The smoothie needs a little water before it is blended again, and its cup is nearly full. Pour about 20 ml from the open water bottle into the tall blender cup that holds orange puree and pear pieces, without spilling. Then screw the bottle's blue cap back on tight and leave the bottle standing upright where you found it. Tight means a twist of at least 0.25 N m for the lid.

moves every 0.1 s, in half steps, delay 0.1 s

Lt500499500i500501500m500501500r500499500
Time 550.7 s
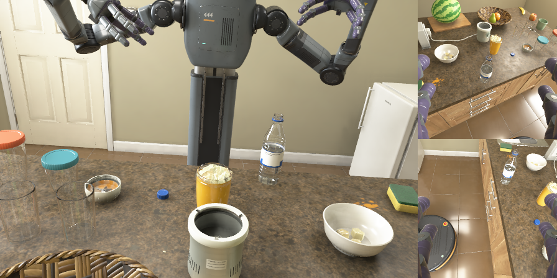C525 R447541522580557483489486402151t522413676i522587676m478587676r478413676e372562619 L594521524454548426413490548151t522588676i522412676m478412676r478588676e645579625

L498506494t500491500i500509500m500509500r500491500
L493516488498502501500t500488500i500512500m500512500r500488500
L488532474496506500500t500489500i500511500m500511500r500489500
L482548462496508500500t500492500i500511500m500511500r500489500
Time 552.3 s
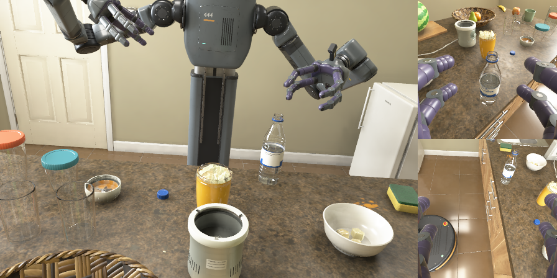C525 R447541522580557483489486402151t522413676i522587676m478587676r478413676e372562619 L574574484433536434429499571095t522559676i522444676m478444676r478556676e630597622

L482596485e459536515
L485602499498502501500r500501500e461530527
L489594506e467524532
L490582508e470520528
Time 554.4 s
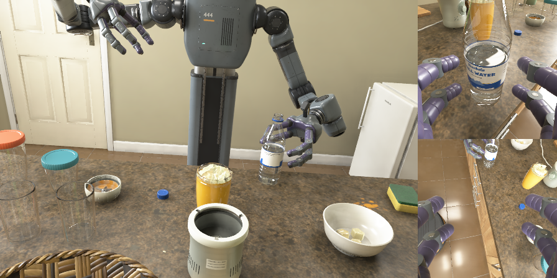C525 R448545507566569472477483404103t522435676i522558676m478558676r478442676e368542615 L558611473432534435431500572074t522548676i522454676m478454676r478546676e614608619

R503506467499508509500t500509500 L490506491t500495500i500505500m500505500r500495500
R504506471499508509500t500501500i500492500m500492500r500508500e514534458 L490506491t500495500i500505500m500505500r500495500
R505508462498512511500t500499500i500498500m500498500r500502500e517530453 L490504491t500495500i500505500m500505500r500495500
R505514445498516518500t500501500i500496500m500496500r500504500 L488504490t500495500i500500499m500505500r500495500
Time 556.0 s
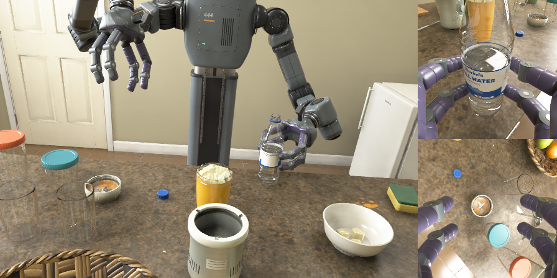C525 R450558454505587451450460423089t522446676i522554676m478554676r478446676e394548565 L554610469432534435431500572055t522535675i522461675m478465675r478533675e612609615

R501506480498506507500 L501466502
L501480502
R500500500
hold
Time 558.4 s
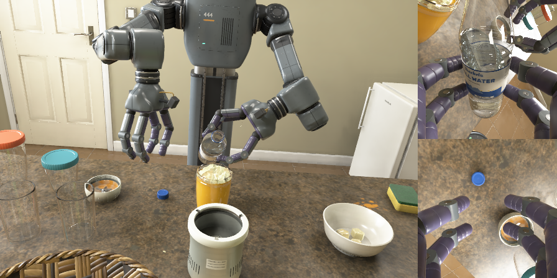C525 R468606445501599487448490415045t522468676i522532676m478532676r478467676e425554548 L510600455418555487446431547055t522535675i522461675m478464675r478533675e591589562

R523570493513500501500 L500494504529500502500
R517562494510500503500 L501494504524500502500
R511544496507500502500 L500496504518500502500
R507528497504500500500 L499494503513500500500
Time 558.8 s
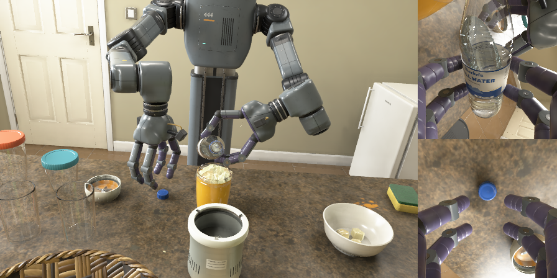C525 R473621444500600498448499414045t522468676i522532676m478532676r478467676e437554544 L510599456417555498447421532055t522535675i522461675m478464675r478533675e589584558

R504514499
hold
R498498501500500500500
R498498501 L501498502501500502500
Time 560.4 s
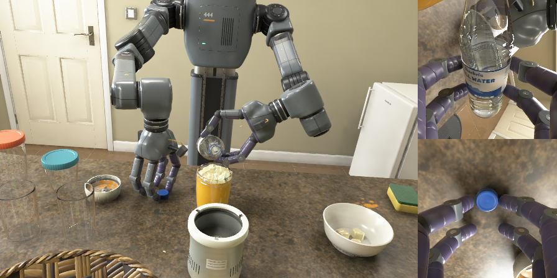C525 R473628443500600500448500414033t522474676i522526676m478526676r478474676e440554544 L510599456417555501447420528055t522535675i522461675m478464675r478533675e588583557

Rt500498500
Rr500498500
hold
hold
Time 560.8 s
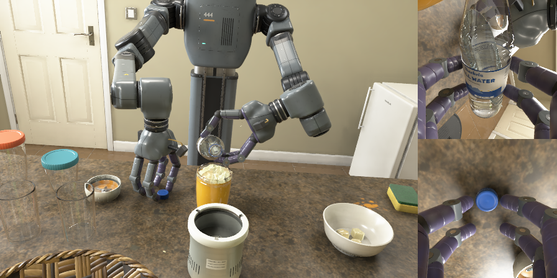C525 R473628443500600500448500414036t522472676i522527676m478527676r478473676e440554544 L510599456417555501447420528055t522535675i522461675m478464675r478533675e588583557

Rt500501500
hold
R502500499
R504500499
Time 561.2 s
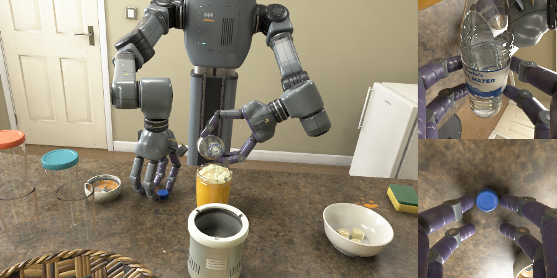C525 R473628443500600500448500414035t522473676i522527676m478527676r478472676e440554544 L510599456417555501447420528055t522535675i522461675m478464675r478533675e588583557

Rr500501500
hold
hold
R500502500t500505500i500495500m500495500r500505500 L499494503504500500500
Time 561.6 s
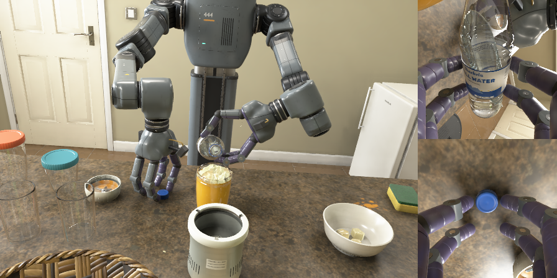C525 R473628443500600500448500414035t522473676i522527676m478527676r478473676e441554544 L510599456417555501447420528055t522535675i522461675m478464675r478533675e588583557

L498488505511500500500
R501504502t500505500i500495500m500495500 L497486503515500501500
Rt500501500i500499500m500495500r500505500 L499486503516500503500
Rm500495500r500505500 L501488502516500503500
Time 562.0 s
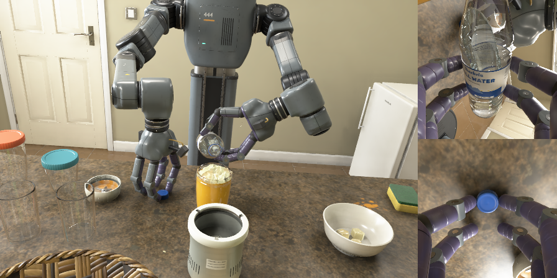C525 R473628443500600500448500414029t522477676i522525676m478523676r478477676e441554544 L509597457416554505448417521055t522535675i522461675m478464675r478533675e587581555

Rm500495500 L501486502515500501500t500480494i500528492m500529491r500472491
Rm500495500r500505500 L500488500513500501500
Rm500495500r500505500 L500490500513500501500
Rm500495500 L500490500511500500500
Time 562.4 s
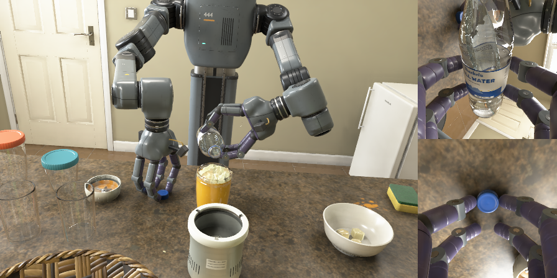C525 R473628443500600500448500414029t522477676i522525676m478518676r478482676e441554544 L509595458416553510449415513054t522535675i522461675m478464675r478532675e586578553

Rm500495500r500505500 L500490500509500501500
Rm500495500r500505500 L500492500509500501500
Rm500495500r500505500 L501492497507500502500
Rm500495500r500505500 L499492498504500500500
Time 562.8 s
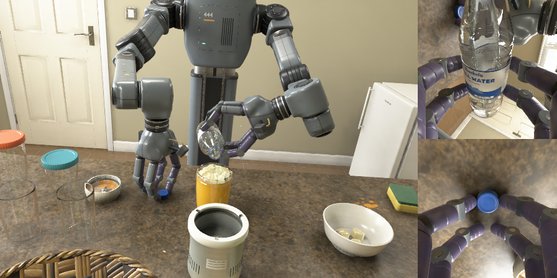C525 R473628443500600500448500414029t522477676i522525676m478512676r478488676e441554544 L509592458415551515449414506054t522535675i522461675m478464675r478532675e584575550

Rm500495500r500505500 L500492500504500500500
Rt500501500m500499500r500501500
Rt500505499i500493498m500496498r500504498
Rt500509497i500488496m500491495r500509495 L500498500
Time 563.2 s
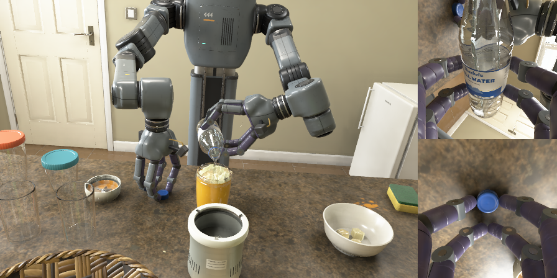C525 R473628443500600500448500414029t522477676i522525676m478509676r478491676e441554544 L509592458415550516450414504054t522535675i522461675m478464675r478532675e584574550

Rt500511496i500485495m500487494r500512494
hold
Rr500512495
hold
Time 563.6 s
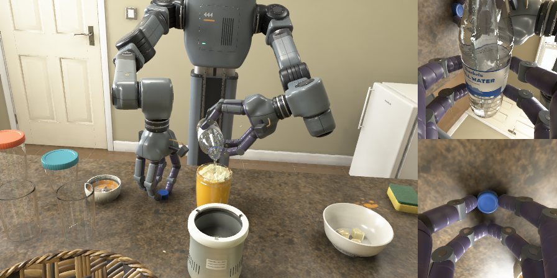C525 R473628443500600500449500414026t522478676i522524675m478507675r478493675e441554544 L509592458415550516450414504054t522535675i522461675m478464675r478532675e584574550

R500500500
R500488500 L500500500
R500474500498500501500 L500504500496500500500
R498456501496500500500 L501508502489500500500
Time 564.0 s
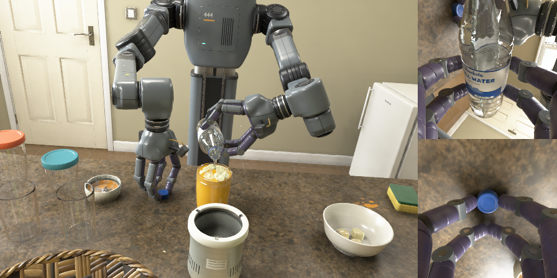C525 R473627443500600500448500414026t522478676i522524675m478507675r478493675e441554544 L509592457415550516450414504054t522535675i522461675m478464675r478532675e584574550

R497442503494500500500 L501510504485500499500
R498428505492498501500 L501514504478500498500
R495422504491496499500 L501518502473500497500
R489418506487494500500 L501520497471500498500
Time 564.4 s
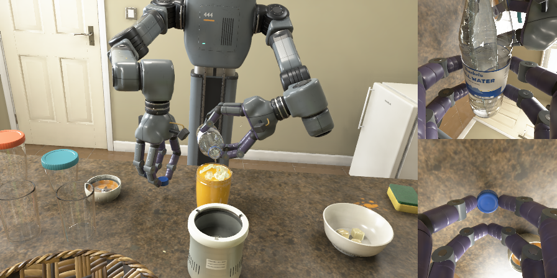C525 R473615443500600495449495414026t522478676i522524675m478507675r478493675e434552545 L509595457416553510448415514054t522535675i522461675m478464675r478532675e586578553

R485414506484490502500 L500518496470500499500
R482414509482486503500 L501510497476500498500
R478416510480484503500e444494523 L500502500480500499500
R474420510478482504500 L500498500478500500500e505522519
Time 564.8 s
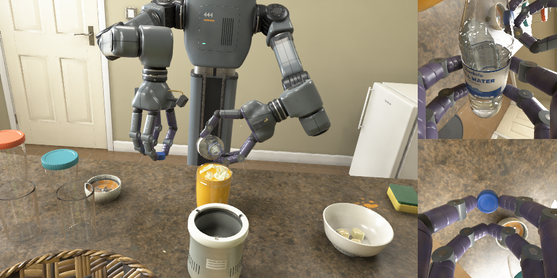C525 R470594444499598481457482411026t522478676i522524675m478507675r478493675e419549549 L509599456417556498447422532054t522535675i522461675m478464675r478532675e590584558

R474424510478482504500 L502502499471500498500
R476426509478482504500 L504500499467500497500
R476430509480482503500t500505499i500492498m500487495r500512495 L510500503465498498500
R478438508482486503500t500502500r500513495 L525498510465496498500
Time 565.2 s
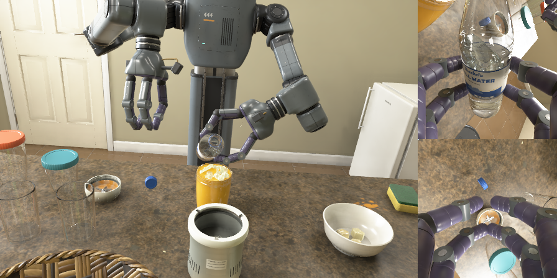C525 R464578445500593464470466411004t522487672i522511671m478507675r478493675e407547555 L510599455418556486445432549054t522535675i522461675m478464675r478532675e593590564

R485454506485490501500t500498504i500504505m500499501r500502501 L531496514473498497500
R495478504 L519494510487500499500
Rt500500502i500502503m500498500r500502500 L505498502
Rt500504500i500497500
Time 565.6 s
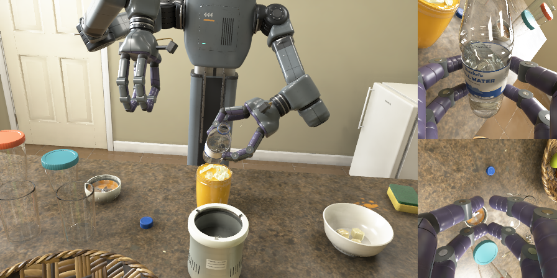C525 R462570446502590456476458413009t522486676i522514676m478509677r478492677e404546557 L514598457419554475443442558054t522535675i522461675m478464675r478532675e598594570

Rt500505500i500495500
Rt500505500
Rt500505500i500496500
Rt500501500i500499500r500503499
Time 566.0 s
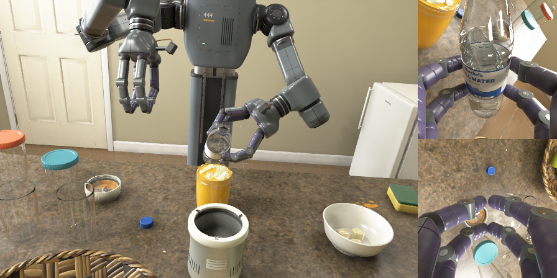C525 R461570446502590457476458412000t522492676i522510676m478508677r478492677e404546557 L514599457419554476444442558054t522535675i522461675m478464675r478532675e598594570

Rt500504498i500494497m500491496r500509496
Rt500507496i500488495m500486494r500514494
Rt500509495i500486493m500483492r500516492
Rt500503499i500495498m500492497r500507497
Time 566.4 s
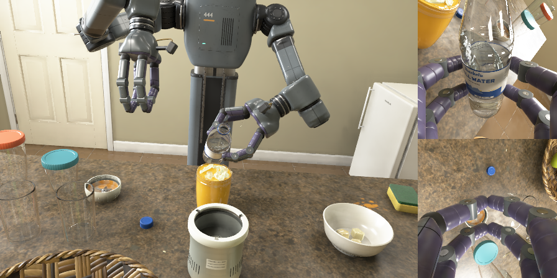C525 R461570446502590457476458412000t522493675i522508675m478507676r478493676e404546557 L514599457419554476444441558054t522535675i522461675m478464675r478532675e598594570

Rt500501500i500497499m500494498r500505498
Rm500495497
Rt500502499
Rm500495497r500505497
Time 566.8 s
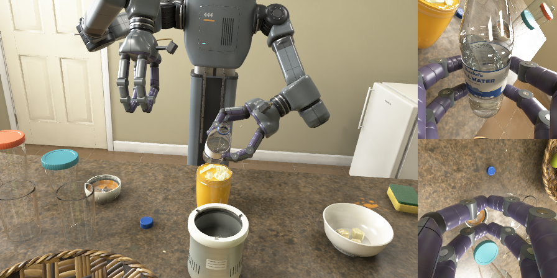C525 R461570446502590457476458412000t522492676i522509675m478508676r478492677e404546557 L514599457419554476444441558054t522535675i522461675m478464675r478532675e598594570

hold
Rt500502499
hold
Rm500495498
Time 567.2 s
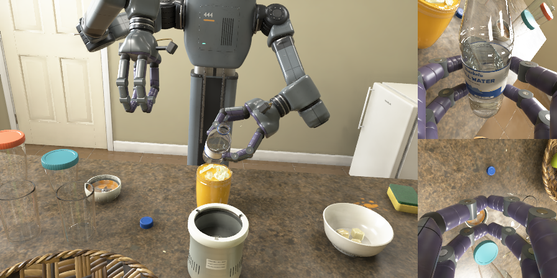C525 R461570446502590457476458412000t522492676i522509675m478508676r478492676e404546557 L514599457419554476444441558054t522535675i522461675m478464675r478532675e598594570

R501504497499502498500t500498499i500501499m500500499r500500499 L508496504496500500500
R503510490499508496500t500487500i500512500m500513500r500487500 L519496510489498498500
R506520483499514492500t500477500i500522500m500524500r500476500 L535494519482496496500
R511528477498518488500t500478501i500523501m500525501r500475501 L550490524473494497500
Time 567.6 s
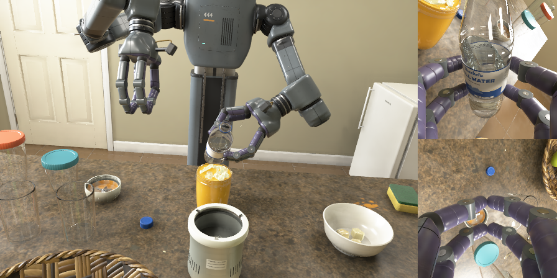C525 R462572444502590456471459414009t522485675i522514675m478513676r478487675e405547557 L517599458420553472442446561054t522535675i522461675m478464675r478532675e602596574

R512536470497524486500m500517500 L557488528469494497500
R511540462496528482500m500507500r500493500 L560490529468496495500
R511544460497530480500i500502500 L560490529466496496500e536522572
R511548460497532480500 L560492529466494496500e529524577
